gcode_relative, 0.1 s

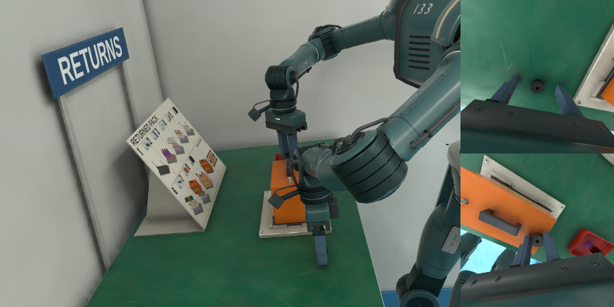R 413 -161 134, 0 -1 -100, 66 -75 1, 24. L 359 119 16, 0 -1 -100, -1 -100 1, 76. Base. Camera 366 1053 593, 16 -93 -34, -98 -11 -15

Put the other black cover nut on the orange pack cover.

T1 G91 G1 X0.0 Y0.0 Z0.0 A0.0 B0.0 C0.0 S16.8
